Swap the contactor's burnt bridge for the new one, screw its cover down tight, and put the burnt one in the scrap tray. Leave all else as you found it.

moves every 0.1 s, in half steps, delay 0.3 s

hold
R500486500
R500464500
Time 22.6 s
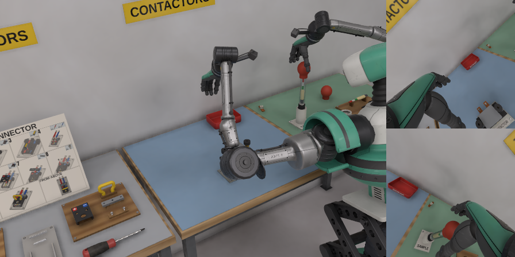C530 R594649619501600500467500594096t515488623i521606624m504606625r487607622l472604602e683627599 L507646552500600500533500406096t515512623i521394624m504394625r487393622l472396602e516661475

R500448497
R500444497
R501456499 L501498499
hold
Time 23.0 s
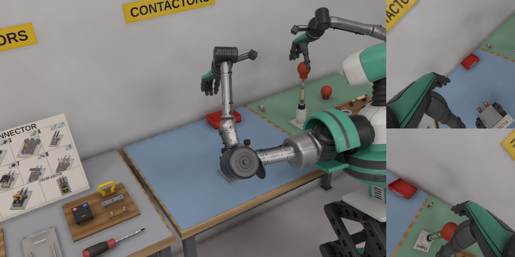C530 R594646619501600500467500595096t515488623i521606624m504606625r487607622l472604602e682626598 L507646553500600500533500406096t515512623i521394624m504394625r487393622l472396602e516661475

hold
R500500500
hold
hold
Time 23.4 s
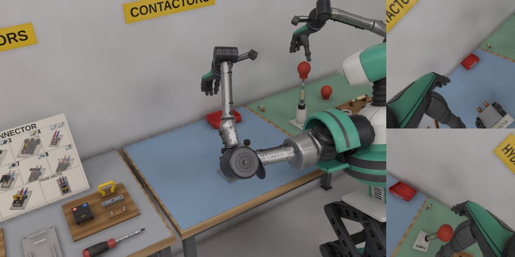C530 R594637619501600500467500594096t515488623i521606624m504606625r487607622l472604602e680623596 L508646552500600500533500406096t515512623i521394624m504394625r487393622l472396602e516661475

hold
hold
Rr500498500
Ri501500500m501500500r500475500l501490505
Ri502500500m502500500r501445484l504460505
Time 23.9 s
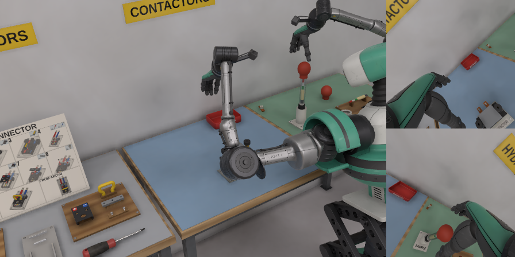C530 R594637619501600500467500594096t515488623i521606624m504606625r487607622l472604602e680623596 L508646552500600500533500406096t515512623i521394624m504394625r487393622l472396602e516661475

Ri502500500r502442458l507438483
Rr502464448l506450456
Rr501489468l503478457
Rl500499478
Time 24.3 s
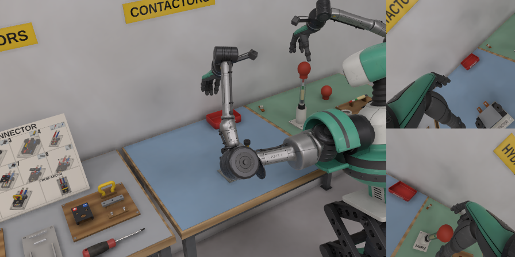C530 R594637619501600500467500594096t515488623i523605624m505606625r488562613l475574609e680623596 L508646552500600500533500406096t515512623i521394624m504394625r487393622l472396602e516661475

Rr501500498l500501494
Rr501500498l501500498
Rr500500498l501500498
Rr500500498l500500498
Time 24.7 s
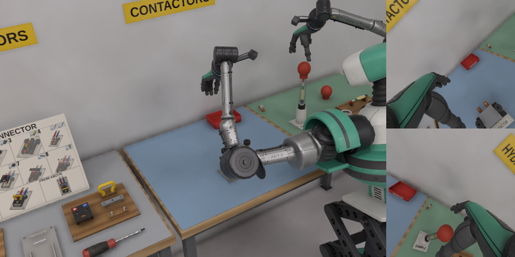C530 R594637619501600500467500595096t515488623i523606624m506606625r490540571l479538564e680623596 L508646552500600500533500406096t515512623i521394624m504394625r487393622l472396602e516661475

Rr500500498 Lr500503501
Rr500500498l500500499 Li501500500m501500500r500525500l501510505
Li502500500m502500500r501555484l504540505
Rr500501499 Li502500500r502558458l507562483
Rl500500499 Lr502535448l506550456
Lr501511464l503522457
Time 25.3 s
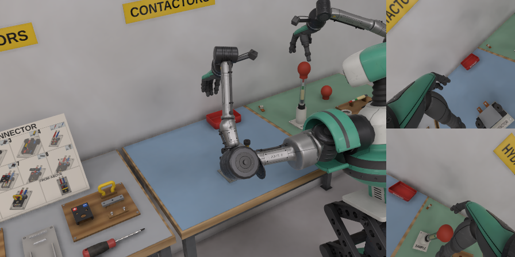C530 R594637619501600500467500595096t515488623i523606624m506606625r490540567l479539560e680623596 L508646552500600500533500406096t515512623i522395624m505394625r487411623l473403606e516661475

Ll500501475
Lr501500496l500499494
Ll501500498 B500501501
Ll501500498 B499505506
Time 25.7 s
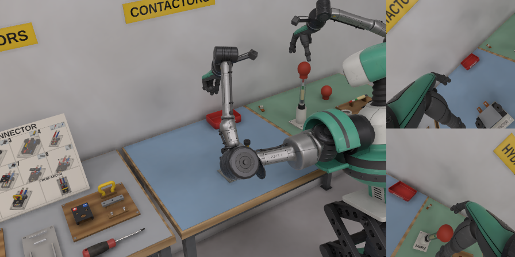C530 R594637619501600500467500595096t515488623i523606624m506606625r490540566l479539560e680623596 L508646552500600500533500406096t515512623i523394624m506394625r490460571l479463568e516661475

Lr500500499l500500498 B497512515
B494520526
B492528536
B490536545
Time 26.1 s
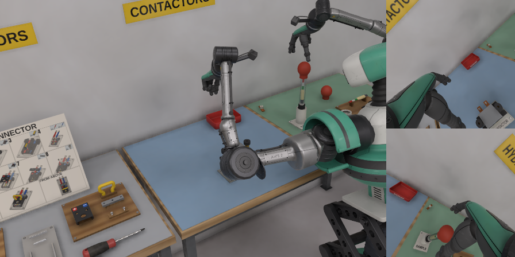C530 R592637618500600500466500594096t515488623i523606624m506606625r490540566l479539559e679623596 L507646551500600500534500406096t515512623i523394624m506394625r491460567l479461560e516661474

B488542553
B486547560
B485550565
B484553569
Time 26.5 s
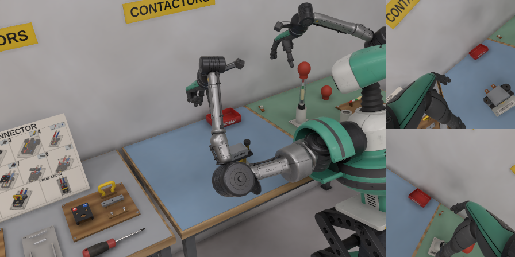C530 R569637604501600500457500590096t515488623i523606624m506606625r490540566l479539559e661623592 L491646529500600500544500410096t515512623i523394624m506394625r490460566l479461560e510661456

B483553570
B483553570
B484552567
B485550564
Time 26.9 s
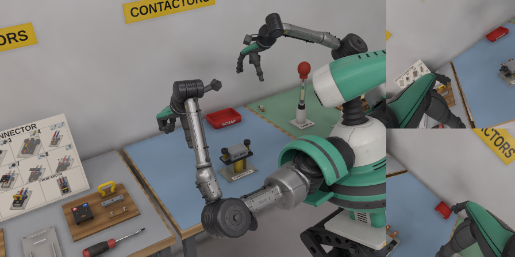C530 R534637576501600500441500581096t515488623i523606624m506606625r490540566l479539559e627623581 L471646487500600500559500420096t515512623i523394624m506394625r490460566l479461560e502661421

B487545558
B489540552
B491533543
B493526534
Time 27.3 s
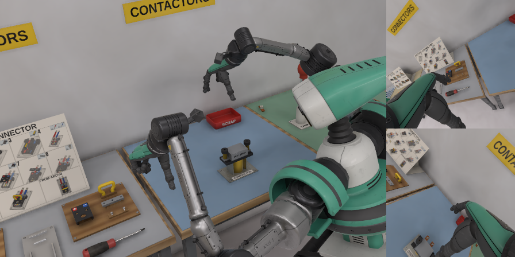C530 R504637540501600500427500568096t515488623i523606624m506606625r490540566l479539559e595623563 L459646441500600500573500432096t515512623i523394624m506394625r490460566l479461560e502661382

B495518523
B497510513
hold
hold
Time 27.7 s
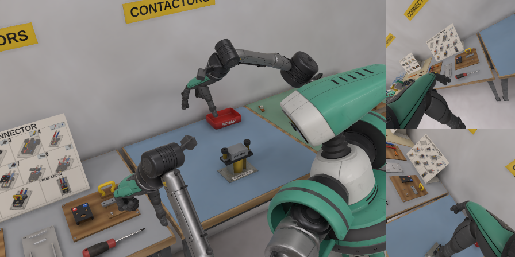C530 R490637518501600501420500560096t515488623i523606624m506606625r490540566l479539559e575623547 L455646415500600500580500440096t515512623i523394624m506394625r490460566l479461560e506661356

hold
hold
hold
hold
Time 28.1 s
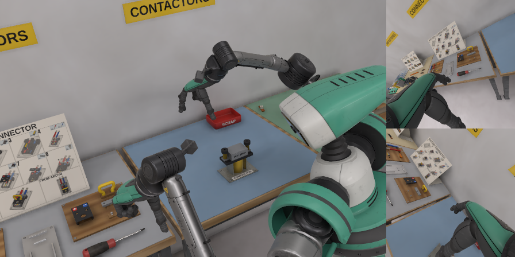C530 R488637514501600500419500559096t515488623i523606624m506606625r490540566l479539559e572623544 L456646410500600500581500442096t515512623i523394624m506394625r490460566l479461560e507661351

hold
hold
R517512514500510500500t500503501i500494501m500497500
R535526530500524500500t500509501i500488501m500491500
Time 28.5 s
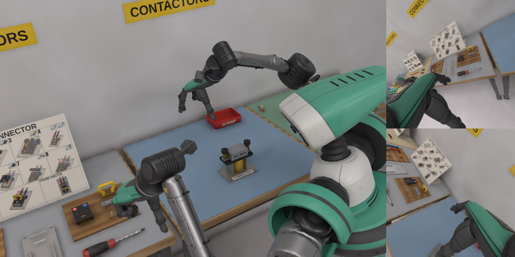C530 R488637513501600500419500559096t515488623i523606624m506606625r490540566l479539559e572623544 L455646409500600500581500442096t515512623i523394624m506394625r490460566l479461560e507661351

R556542549500536500500t500512501i500486501m500488500e546502539
R567552560500544500500t500512500i501488500m500488500e560496542
R574558567500554500500t500511500i501489500m500488500e566490536
R575558569500564500500t500512500i500489500m500488500e560486525
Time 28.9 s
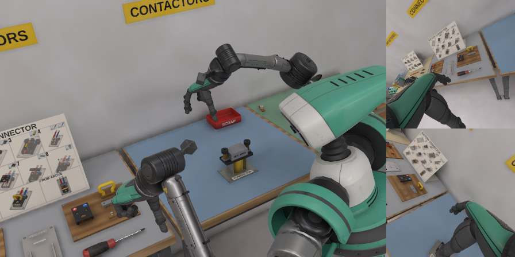C530 R492641517500600500425500567088t515494624i523596626m506600625r490540566l479539559e574624547 L455646410500600500581500442096t515512623i523394624m506394625r490460566l479461560e507661351

R576560566500580500500t500514500i500489500m500488500e549478508
R574560567500596500500t500512500i500488500m500488500e533478496
R573560566500606497500t500510500i500495500m501488500e523478489
R573564566500608497500t500504500i500495500m501495500e514482489
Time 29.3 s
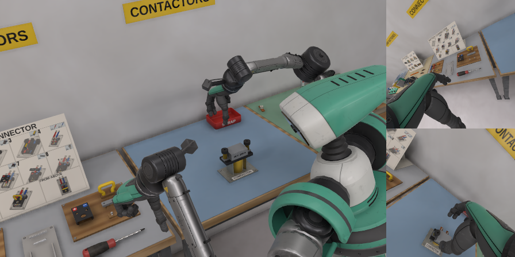C530 R505651529500600500451500587062t515507624i524583626m506586625r490540566l479539559e586622554 L456646410500600500581500442096t515512623i523394624m506394625r490460566l479461560e507661351

R568568562500608497500t500502500m500496500e507488493
R562574555500608500500t500499500i500499500m500499500e499500501
R543572539500608500500t500509499i499495499m500494499r500500499l500501499e479508498
R524562524499608499500t500502500i500500499m500499500r499500500l500501500e466510494
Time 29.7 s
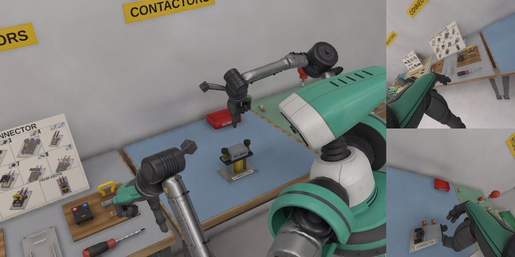C530 R522665543500600500526500596037t515520624i524572626m507572625r490540566l479539559e592618553 L455646410500600500581500442096t515512623i523394624m506394625r490460566l479461560e507662352

R510538510500608497500t500506499i500497499m500497499r500500499e461502483
R503516503500608500500t500498500i500502500m500502500r500500501l500500501e466500483
R500504500500606500500e477504491
R500502500499606501500i500502501
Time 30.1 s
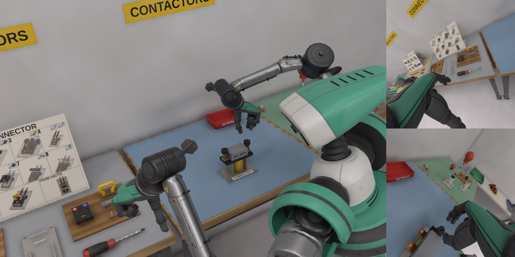C530 R529678550500600500580500561028t515525624i523568625m507568625r490540566l479539559e590619553 L456646410500600500581500442096t515512623i523394624m506394625r490460566l479461560e507661351

R500504500499606501500e504522521
R501504501500606500500e519530534
R501504501500606500500r500500499e535540547
R501502501499606501500e553540552
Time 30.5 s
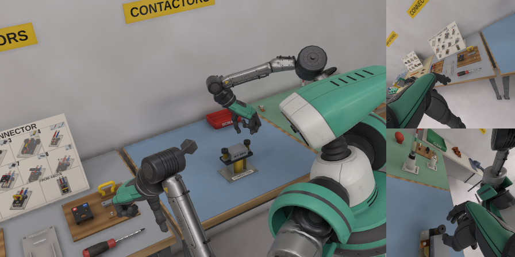C530 R530680550500600500598500481032t515523624i524570625m507570625r490540567l478539560e585620551 L456646410500600500581500442096t515512623i523394624m506394625r490460566l479461560e507661351

R503502500499608501500e567542552
R503500500499608501500e579538546
R503502500499608501500e589542542
R501502501500608503500e596542535
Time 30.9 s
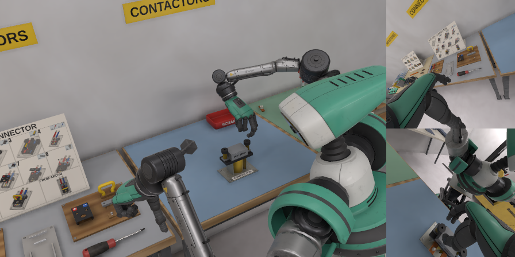C530 R530681551500600501560500420032t515523624i524570626m507570625r490540566l478539560e591627559 L455646410500600500581500442096t515512623i523394624m506394625r490460566l479461560e507661352

R501502501501608501500e600546528
R501500501501604501500
R501502499500588503500e580540511
R501502499500566503500
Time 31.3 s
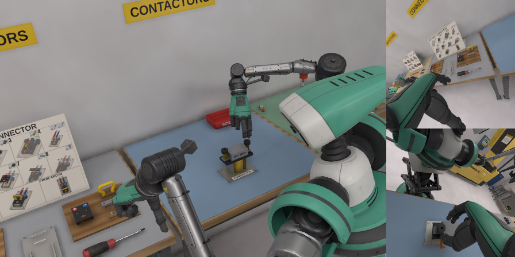C530 R530682551501600500499500400032t515523624i524570626m507570625r490540566l478539560e607635568 L456646410500600500581500442096t515512623i523394624m506394625r490460566l479461560e507661352

R500502500500536503500
hold
R499500499500502500500
hold
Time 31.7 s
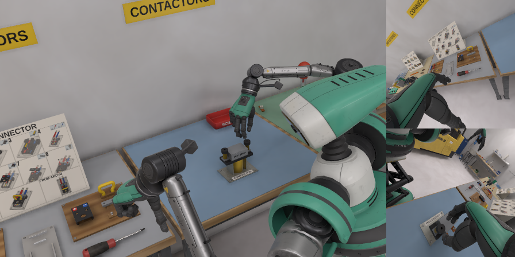C530 R530682551500600500439500421032t515523624i524570626m507570625r490540566l478539560e623642570 L456646410500600500581500442096t515512623i523394624m506394625r490460566l479461560e507661351

R500498500
R501510499500516500500
R506532494500546500500e541534502
R507546493501566501500t500505500i500494499m500496500
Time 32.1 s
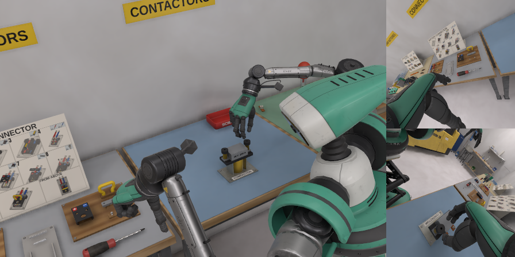C530 R530683550500600500437500422032t515523624i524570626m507570625r490540566l478539560e625642570 L456646410500600500581500442096t515512623i523394624m506394625r490460566l479461560e507661351

R506546494501566501500t500510500i500494499
R501530499500546503500t500504500i500495500m500496500
R501516499499522501500i500497500m500496500
Rt500498500i500496500m500496500
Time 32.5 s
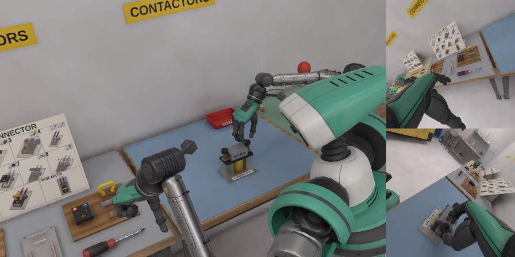C530 R531689550500600501416501446027t515526624i524567625m507568625r490540566l478539560e631647570 L456646410500600500581500442096t515512623i523394624m506394625r490460566l479461560e507662352

Rt500501500i500501500m500501500
R500500500t501509498i500498499m500499499r500500499l501500499
R500500500501492499500t502517496i499495499m499495498r500500497l501500497
R500500500501454499500t502519494i499492498m499493497e473506510
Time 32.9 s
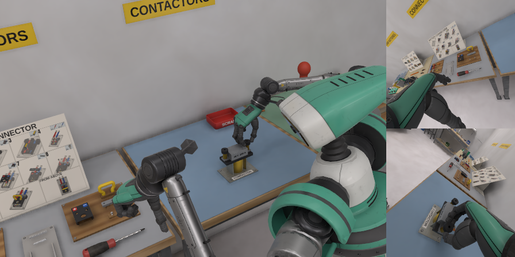C530 R531692549499600500409500459022t515526624i524563625m507564625r490540566l478539560e635650570 L456646410500600500581500442096t515512623i523394624m506394625r490460566l479461560e507661352

R500502500501412499500r500500497l501500497
R499502499499386499500t501517495i499490497m500492498r500500497
R499502499500378497500m500493498l500500498
R500502497500376497500r500500497l500500498
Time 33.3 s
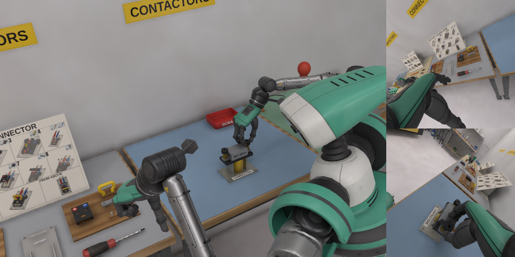C530 R531692550500600501418500442019t516530624i524564625m506563624r490540563l479539557e633650570 L456646410500600500581500442096t515512623i523394624m506394625r490460566l479461560e507661352

R500500497501376499500e387482496
R500502497500378500500r500501497l500501498e393480487
R500502497501378499500
R500502497501378499500
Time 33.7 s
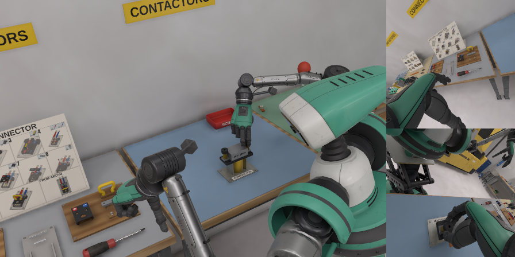C530 R531692550500600500487500401018t515529624i524563625m506562624r490540560l479540554e615648573 L456646410500600500581500442096t515512623i523394624m506394625r490460566l479461560e507661352

R500502497503378497500t500518494r499501498l500501498e418470468 Le500500500
R500502497503378497500e433442457
R501500499504378499500e447422448
R500500500504378499500m500496498r500502499e467428451
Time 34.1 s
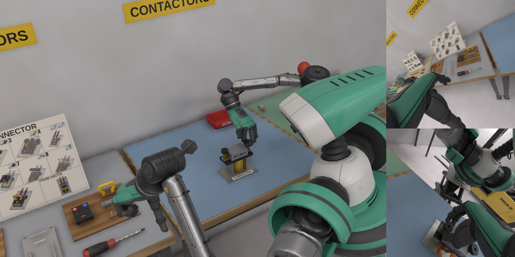C530 R531692549499600499565500424018t516529624i524563625m506561624r490541557l479541553e595646570 L456646410500600500581500442096t515512623i523394624m506394625r490460566l479461560e507661351

R500502500503378497500e486434457
R500502500501378499500e500440463
R501502501501378499500
R501502501503378500500i497488497m501494498e538474499
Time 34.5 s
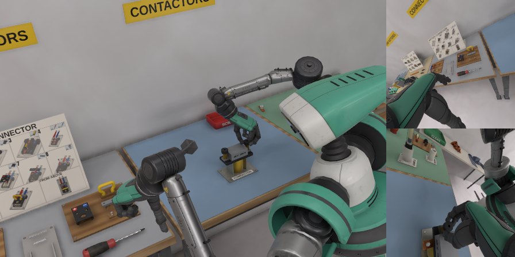C530 R531692549500600500600500497018t516530624i525564625m506562624r490543556l478541551e585633561 L456646410500600500581500442096t515512623i523394624m506394625r490460566l479461560e507661351

R499500501503378500500
R499500501503378500500
R499500501501378501500
R499500501501378501500
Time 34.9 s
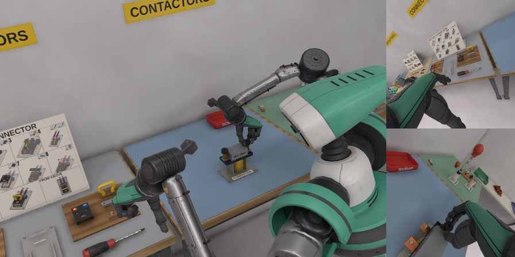C530 R531692549500600500569500572018t515531624i524564626m506563624r490543555l478541551e588625557 L456646409500600500581500442096t515512623i523394624m506394625r490460566l479461560e507661351

R499500501501378501500e607556547
R499500501501378501500
R500500503500378500500
R500500503500378500500t504517495i499491497m500492497
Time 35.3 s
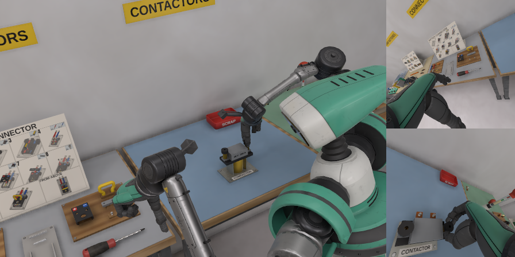C530 R531692549501600500493500600018t513531624i523563625m506564625r490543555l478541551e603627563 L456646410500600500581500442096t515512623i523394624m506394625r490460566l479461560e507661351

R500500500500384500500t502513497i500493498m500495498
R500500500501408501500t500505499i500498499m500499499
R499500501501438501500t499500500i499501500m500501500
R499500501501468501500t499499499i499502500m500502500
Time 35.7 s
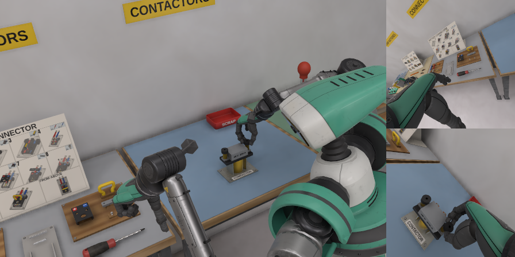C530 R531692549501600500421501561018t514529624i524562625m507562624r490543555l478541551e626642570 L456646410500600500581500442096t515512623i523394624m506394625r490460566l479461560e507662352

Rt499499499i499502500m500503500
Rt500499499i500502500m500503500
Rt500497500i500507500m500505500r500499501l500499501
Rt502496501m500504501r500499502l501498503
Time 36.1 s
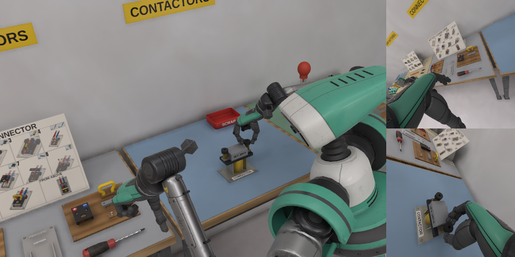C530 R531692549500600501404500527023t513527624i523564625m507564625r490543555l478541551e635650570 L456646410500600500581500442096t515512623i523394624m506394625r490460566l479461560e507662352

R501500499499524499500t502497501i501506500r500498506l501498505e490480498
R501500499499566499500t502499500i501502500r500499504
R500500497500600500500i501500500r500497504
R497500497501614501500t501501500i500499500r500499505l500500502
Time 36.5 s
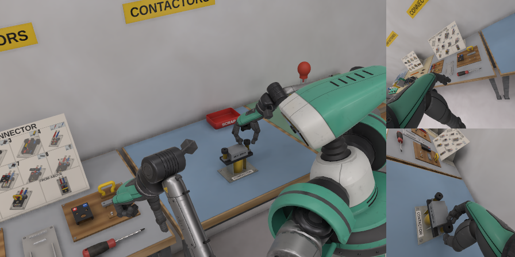C530 R531692550500600500404500528032t513523624i523570625m507570625r490542557l478540553e635651570 L456646410500600500581500442096t515512623i523394624m506394625r490460566l479461560e507661352

R499500499501616501500e391426486
R499500499500616500500r500501503l500500502
R500500500500616500500e386444469
R499502499500616500500l500500502
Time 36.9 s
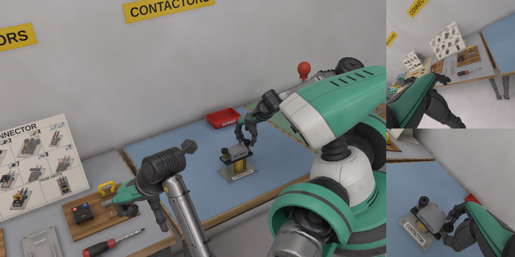C530 R531692549500600500442500581032t515523624i524571625m507570625r490540564l478539557e624641570 L456646410500600500581500442096t515512623i523394624m506394625r490460566l479461560e507661352

R499500499500616500500e404468462
R497500497499618499500t505499501e417468458
R496500499500618500500t509498501l501500500
R492498500500618500500t513496502e441498477
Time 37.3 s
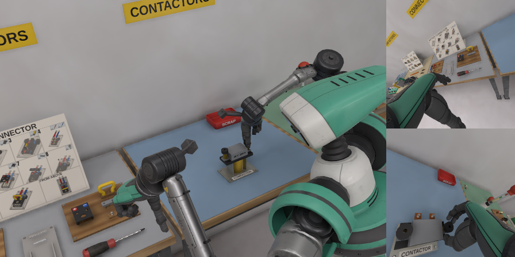C530 R531692550500600500517500598031t509525624i524571625m507570625r490540566l478539559e602630565 L456646410500600500581500442096t515512623i523394624m506394625r490460566l479461560e507661351

R497502500497616500500t504498501
R501502501499616501500
R504502501500616500500t499500500e484514501
R501502501499616499500
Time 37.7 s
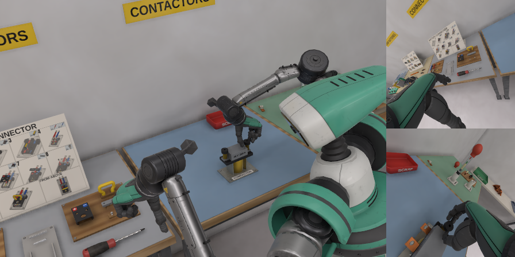C530 R530692549500600501583499556032t517523624i524571625m507570625r490540566l479539559e588626558 L455646409500600500581500442096t515512623i523394624m506394625r490460566l479461560e507661351

R499502501499616501500t500501499
R500502503499616501500
R503502503499616501500
R501500501499616501500
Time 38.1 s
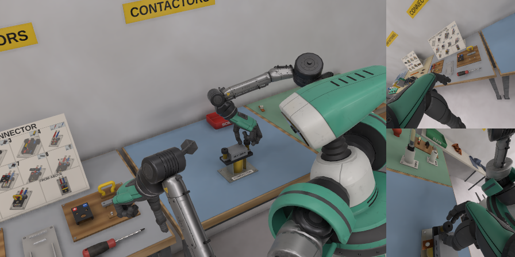C530 R531692549500600501598500479032t515523625i524571625m507570625r490540566l479539559e584629558 L456646409500600500581500442096t515512623i523394624m506394625r490460566l479461560e507661351

R501500501499616501500e579526538
R501498501497616503500e596544544
R503500500499616504500m499500500
R497498500499616504500e609542525
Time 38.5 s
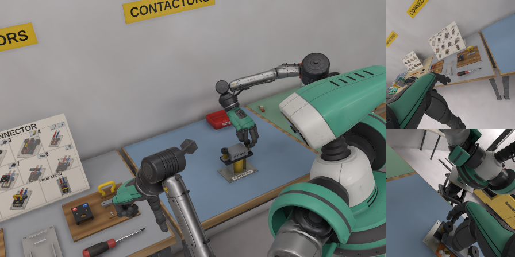C530 R531692550501600501562501421032t515524624i524571625m507570625r490540566l479539559e592632563 L456646410500600500581500442096t515512623i523394624m506394625r490460566l479461560e507661351

R490498498501618504500e610544516
R484498501501620504500m495498499e606550508
R477498505503622506500t500504500i500495500m495493499e595546500
R472498511503622509500t500509500e581540494
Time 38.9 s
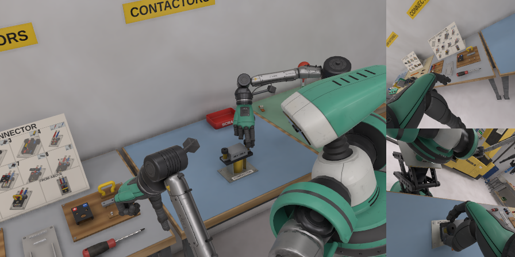C530 R533692550502600500488501401033t515524624i524571625m510572626r490540566l479539559e612639570 L457645410500600500581500442096t515512623i523394624m506394625r490460566l479461560e507661352

R466498519504600510500i499496501m493493500e555528494
R489506508499488499500t500497501i499504501m494502500e490498501 B500500500
Ri500506500m494505499e470486504
Rt500494500i500505500m494505499
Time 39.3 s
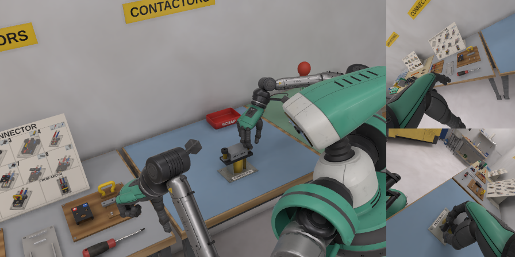C530 R536692545504600499417503444021t515529624i524565625m512567625r490540566l479539559e631648570 L458645408499600500581501442096t515512623i523394624m506394625r490460566l479461560e507662351

Rm496506501
Rm495506502
Rm495505502
R487502513m494505502
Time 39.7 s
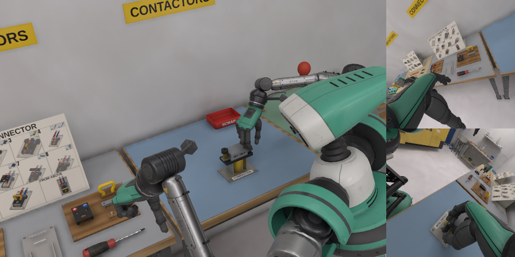C530 R536693545507600497427503431028t515525624i524569625m509567624r490540566l479539559e630648570 L456646409500600500581500442096t515512623i523394624m506394625r490460566l479461560e507662352

R490502513
R491502511m493506502
R491502511
R491502511
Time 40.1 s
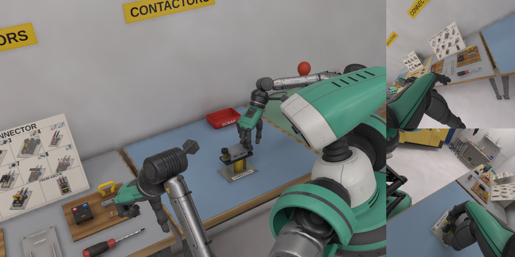C530 R536692545507600497427503432029t515525624i524570626m507568624r490540566l479539559e631648570 L456646409500600500581500442096t515512623i523394624m506394625r490460566l479461560e507662352

R491502511
R491502511m495506502
R491502508503502503500
R491500508t500499500i500501500m496507502
